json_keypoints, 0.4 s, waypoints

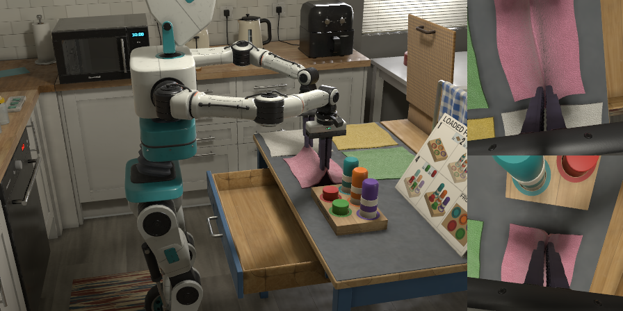R 566 -196 930, 1 0 -100, -100 -2 -1, 5. L 566 0 931, 0 -11 -99, -100 -1 0, 5. Base. Camera 3 -1851 1776, 13 90 -42, 99 -16 -3
{"right": {"points": [565.2, -196.1, 1050.4, 578.7, -195.3, 930.5, 553.5, -195.9, 930.3]}, "left": {"points": [566.0, 12.4, 1050.8, 553.7, -0.6, 931.5, 578.8, -0.2, 931.5]}, "base": [0.0, 0.0, 0.000]}

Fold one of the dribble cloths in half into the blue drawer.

{"right": {"points": [565.7, -196.1, 1082.1, 579.3, -195.4, 962.2, 553.4, -196.0, 962.1]}, "left": {"points": [565.5, 12.4, 1082.0, 552.6, -0.5, 962.7, 578.4, -0.1, 962.7]}}
